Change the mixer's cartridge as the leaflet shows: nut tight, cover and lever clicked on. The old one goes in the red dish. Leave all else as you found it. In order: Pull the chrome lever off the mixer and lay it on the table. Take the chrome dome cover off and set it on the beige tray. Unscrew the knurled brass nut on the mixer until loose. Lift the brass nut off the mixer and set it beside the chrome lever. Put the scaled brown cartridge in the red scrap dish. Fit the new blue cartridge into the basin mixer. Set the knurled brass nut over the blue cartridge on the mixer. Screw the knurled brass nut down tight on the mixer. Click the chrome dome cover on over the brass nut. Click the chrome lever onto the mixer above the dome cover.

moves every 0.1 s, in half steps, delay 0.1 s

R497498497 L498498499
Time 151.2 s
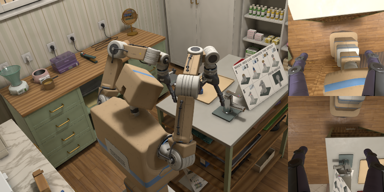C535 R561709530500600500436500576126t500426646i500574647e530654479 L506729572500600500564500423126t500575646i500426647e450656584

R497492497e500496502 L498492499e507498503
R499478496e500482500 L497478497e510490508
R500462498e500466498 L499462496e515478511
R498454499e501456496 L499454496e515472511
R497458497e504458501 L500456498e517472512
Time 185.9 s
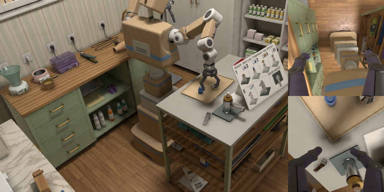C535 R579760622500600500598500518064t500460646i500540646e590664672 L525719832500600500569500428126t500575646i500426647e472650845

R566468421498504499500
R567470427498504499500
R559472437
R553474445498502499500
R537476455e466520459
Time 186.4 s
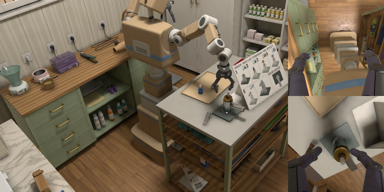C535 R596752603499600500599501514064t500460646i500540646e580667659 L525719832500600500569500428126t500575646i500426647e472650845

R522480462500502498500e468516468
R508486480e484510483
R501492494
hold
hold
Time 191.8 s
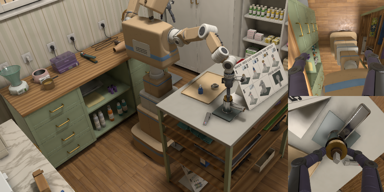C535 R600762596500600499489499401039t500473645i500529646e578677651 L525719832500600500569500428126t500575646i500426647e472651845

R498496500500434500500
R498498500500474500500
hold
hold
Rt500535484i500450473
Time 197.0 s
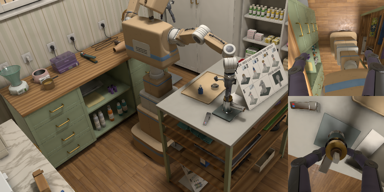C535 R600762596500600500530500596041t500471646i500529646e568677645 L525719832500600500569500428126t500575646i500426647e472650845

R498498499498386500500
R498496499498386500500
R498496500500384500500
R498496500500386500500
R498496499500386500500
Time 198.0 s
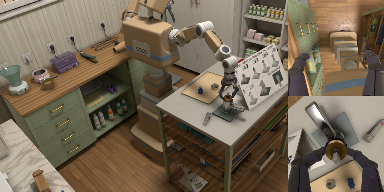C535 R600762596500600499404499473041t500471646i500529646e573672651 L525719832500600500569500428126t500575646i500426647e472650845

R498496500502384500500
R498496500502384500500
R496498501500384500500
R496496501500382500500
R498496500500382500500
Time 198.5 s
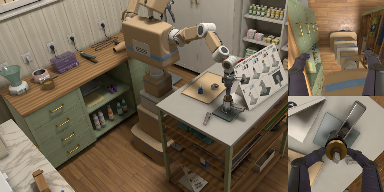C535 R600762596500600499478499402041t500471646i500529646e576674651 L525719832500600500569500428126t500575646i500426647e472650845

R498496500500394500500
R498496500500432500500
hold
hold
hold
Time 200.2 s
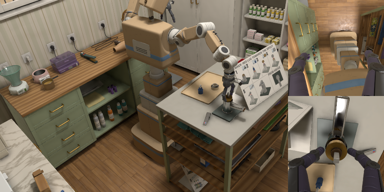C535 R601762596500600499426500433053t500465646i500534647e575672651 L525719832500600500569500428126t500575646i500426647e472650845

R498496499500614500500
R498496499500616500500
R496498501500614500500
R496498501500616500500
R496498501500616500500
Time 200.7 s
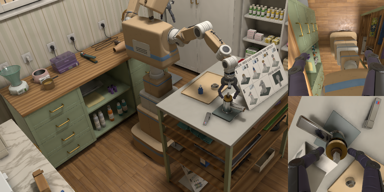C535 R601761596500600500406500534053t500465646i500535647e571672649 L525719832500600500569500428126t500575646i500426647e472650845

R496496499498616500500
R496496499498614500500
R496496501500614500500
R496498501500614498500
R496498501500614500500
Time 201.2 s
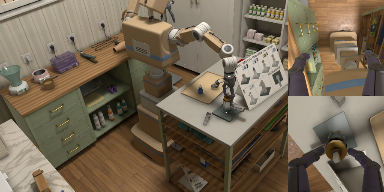C535 R600761596500600500485501599053t500465646i500535647e568674647 L525719832500600500569500428126t500575646i500426647e472650845

R496496501500616500500
R498498500500616500500
R496498501500614500500
R497498503500614500500
R496496501500616498500
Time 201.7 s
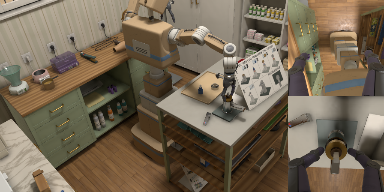C535 R600761596500600499579500561053t500465646i500535647e568679644 L525719832500600500569500428126t500575646i500426647e472650845

R496498501500606498500
R497498503500566500500
R497498503500526500500
hold
hold
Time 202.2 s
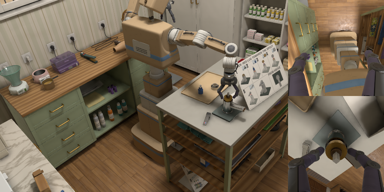C535 R600762596500600499600500492053t500465646i500535647e568683643 L525719832500600500569500428126t500575646i500426647e472650845

Rt500505500i500495500
hold
R498496500500498500500t500505500i500495500
Rt500505500i500499500
R496498501500496500500t500503499i500495499
R496498501500486500500t500510497i500485496
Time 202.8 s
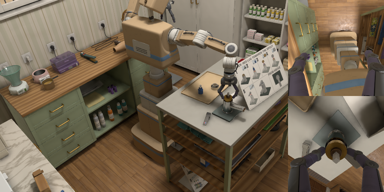C535 R600761596500600499600500492045t500469646i500531647e568683643 L525719832500600500569500428126t500575646i500426647e472650845

R498498500500448500500t500515496i500476493
R498498499500408500500t500516495i500475492
R496496501500388500500t500517495
R496496501500384500500
R498498499500386500500
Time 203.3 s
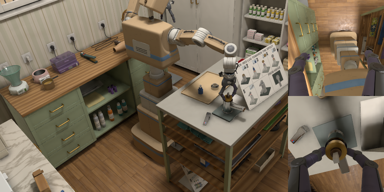C535 R600762596500600499592500539041t500471646i500529646e567680644 L525719832500600500569500428126t500575646i500426647e472650845

R498496499500384500500
R498496500500384500500
R498498500500386500500
R498498500500384500500
R498496500498384500500
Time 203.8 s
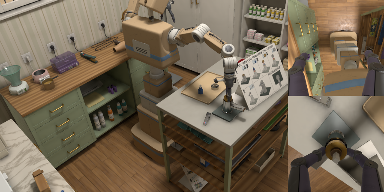C535 R600762596500600500509500600041t500471645i500529646e568675646 L525719832500600500569500428126t500575646i500426647e472650845

R498496500500384500500
R498496500500384500500
R498496500500382500500
R498496500500384500500
R498498500500386500500
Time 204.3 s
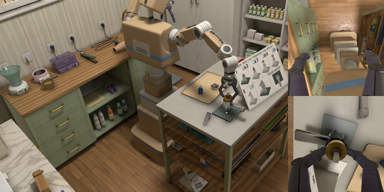C535 R600761596500600499411500546041t500471645i500529646e571672649 L525719832500600500569500428126t500575646i500426647e472650845

R498498500500384500500
R498496500500386500500
R498496500502386500500
R496496501502384500500
R496496501500382500500
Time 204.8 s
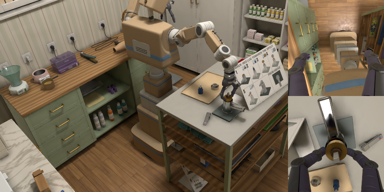C535 R601761596500600499417499444041t500471645i500529646e574672651 L525719832500600500569500428126t500575646i500426647e472650845

R496498501500384500500
R496496501500384500500
R496496501500386500500
R498496500500392500500
R498498500500432500500
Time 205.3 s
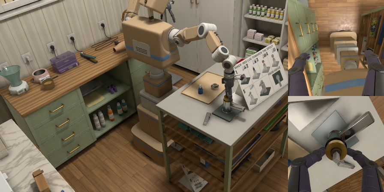C535 R600761596500600499511499401041t500471645i500529646e578675651 L525719832500600500569500428126t500575646i500426647e472650845

hold
hold
R496496501500500500500
hold
Rt500513497i500481495
Rt500504499i500494499
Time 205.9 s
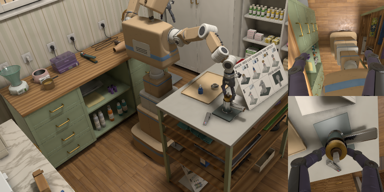C535 R600761596500600499540499408041t500471645i500529646e578677651 L525719832500600500569500428126t500575646i500426647e472650845

R498498500500502500500t500499500i500501500
R498498500500506500500t500497500i500503500
R498498500500518498500t500496500i500504500
R496498501500556498500
R496496501500594500500
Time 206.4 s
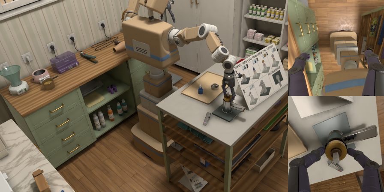C535 R600762596500600499529499404049t500467646i500533646e578676651 L525719832500600500569500428126t500575646i500426647e472650845

R498494500500612500500t500498500
R498496500500614498500i500501500
R498496500500616498500
R496496501500614500500
R496496499500616500500
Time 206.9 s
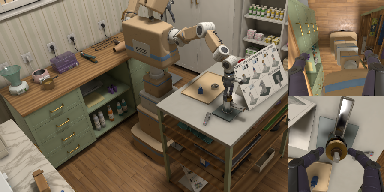C535 R600761596500600500433500426053t500465646i500534646e575673651 L525719832500600500569500428126t500575646i500426647e472650845

R498498499500616498500
R498496500500616498500
R498496500500614500500
R496496499500616500500
R496496499500614500500
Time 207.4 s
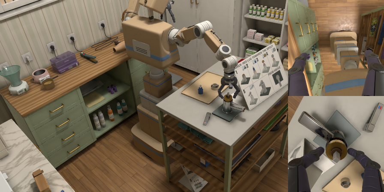C535 R601761596501600500403501524053t500465646i500534646e571672650 L525719832500600500569500428126t500575646i500426647e472650845

R496498499500616500500
R496498501500614500500
R498498500500614500500
R498496500500616500500
R496498501500616500500
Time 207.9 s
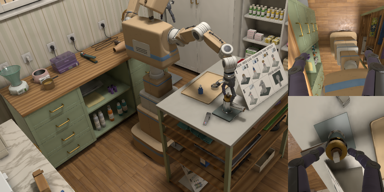C535 R601761596501600500474501597053t500465646i500534646e568673647 L525719832500600500569500428126t500575646i500426647e472650845

R496498501500616500500
R496496501500616500500
R496496501500614500500
R496498501500614500500
R496498501500614500500
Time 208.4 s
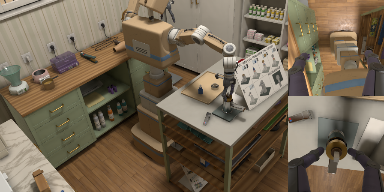C535 R600761596501600499573500569053t500465646i500534646e567678645 L525719832500600500569500428126t500575646i500426647e472650845

R496498501500614500500
R497498503500606500500
R497498503500568500500
R497496503500524500500
R496496501
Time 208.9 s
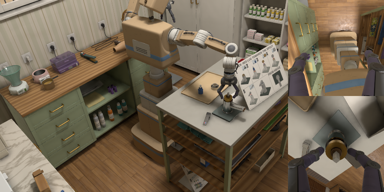C535 R600761596500600499600500492053t500465646i500534646e569684643 L525719832500600500569500428126t500575646i500426647e472650845

hold
hold
Rt500504500i500495500
R496498501500498500500
Rt500504500i500495500
R496498501500498498500t500504500i500501500
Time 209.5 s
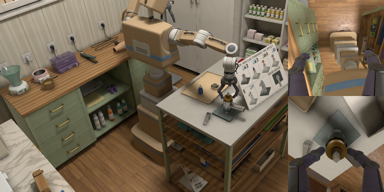C535 R600761596500600499600500492047t500468646i500532646e569684643 L525719832500600500569500428126t500575646i500426647e472650845

R496498501500496498500t500504500i500501500
R496496501500486500500t500502500i500495499
R498498500500448500500t500507499i500484497
R498498500500408500500t500513496i500475493
R496498501500390502500t500516495i500475492
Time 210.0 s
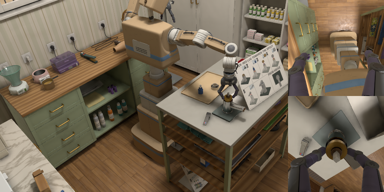C535 R600761596500600499599500510043t500470646i500530646e568683643 L525719832500600500569500428126t500575646i500426647e472650845

R496498501500382502500t500517495i500475492
R496496501500384500500
R496496501500384500500
R496498501500386500500
R496498499500386500500
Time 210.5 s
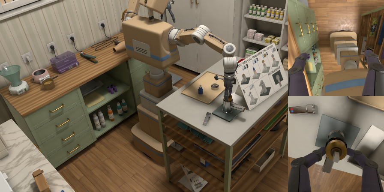C535 R600761596500600499540500592041t500471645i500529646e568677645 L525719832500600500569500428126t500575646i500426647e471650845

R496496499500386500500
R496496499500384500500
R498496499500384500500
R498496499500386500500
R496496499498384499500
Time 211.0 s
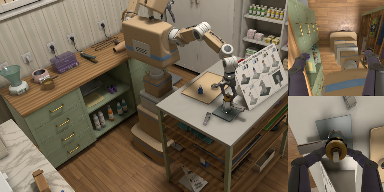C535 R601761596500600500447500585041t500471645i500529646e569673648 L525719832500600500569500428126t500575646i500426647e471650845

R496498499500384498500
R498496499500384500500
R498496499500386500500
R498498499500384500500
R498498499500386500500
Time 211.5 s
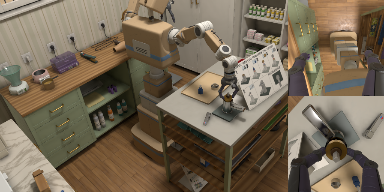C535 R600761596500600500401500483041t500471645i500529646e572672650 L525719832500600500569500428126t500575646i500426647e472650845

R498496499500384498500
R498496499500384498500
R498498500500386500500
R498496500498382500500
R498496500500384500500
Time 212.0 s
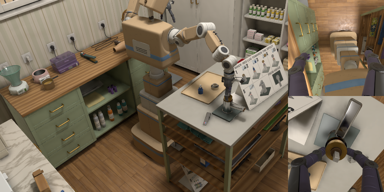C535 R600761596500600500468500405041t500471645i500529646e576674651 L525719832500600500569500428126t500575646i500426647e472650845

R498496500500394500500
R498498500500432500500
hold
hold
hold
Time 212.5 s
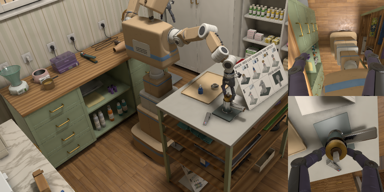C535 R600761596500600499540499408041t500471645i500529646e578676651 L525719832500600500569500428126t500575646i500426647e472650845

Rt500509498i500487497
Rt500499500i500499500
R498496500500506500500t500498500i500502500
R498498500500518500500t500496500i500504500
R498498500500554498500
R496496501500592498500t500498500
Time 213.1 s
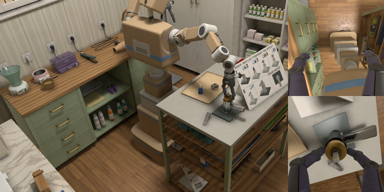C535 R600761596500600499534499406046t500468646i500531646e578676651 L525719832500600500569500428126t500575646i500426647e472650845

R496496501500612498500t500498500i500502500
R496496501500616498500
R498496500500616500500
R498496500500614500500
R498496500500616498500t500499500
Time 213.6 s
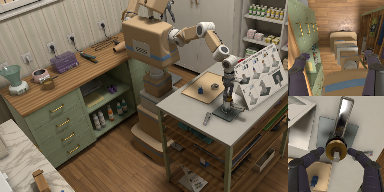C535 R601761596500600500432500426052t500465646i500534646e575673651 L525719832500600500569500428126t500575646i500426647e472650845

R498496500500614498500
R498496499500616500500
R498498499500614500500
R498498499500616500500
R496496499500614500500
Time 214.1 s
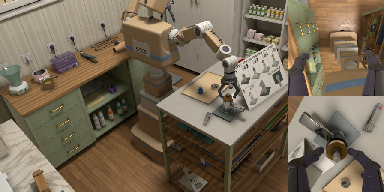C535 R601761596500600500403500523053t500465646i500534646e571672650 L525719832500600500569500428126t500575646i500426647e472650845

R496496499500616500500
R496496501500616500500
R496496501500616500500
R496498499500614500500
R496498499500616500500
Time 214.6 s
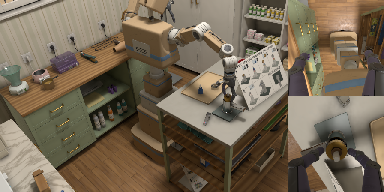C535 R601761596500600500464500593053t500465646i500534646e569673648 L525719832500600500569500428126t500575646i500426647e472650845

R496498501500614500500
R494496501500616500500
R494498501500616500500
R497498503500614500500
R497498503500616500500
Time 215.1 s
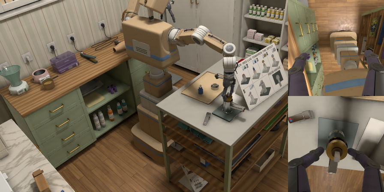C535 R600761596501600499573500569053t500465646i500534646e567678645 L525719832500600500569500428126t500575646i500426647e472650845

R497496503500614500500
R497498503500608500500
R497498503500568500500
R496498501500524500500
R496496501500504500500
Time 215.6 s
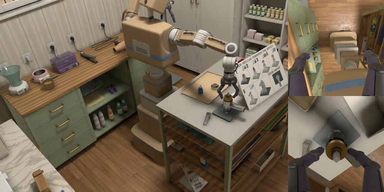C535 R600761596500600499600500492053t500465646i500534646e569683643 L525719832500600500569500428126t500575646i500426647e472650845

hold
Rt500504500i500495500
hold
Rt500505500
R496498501t500504500i500501500
Rt500504500
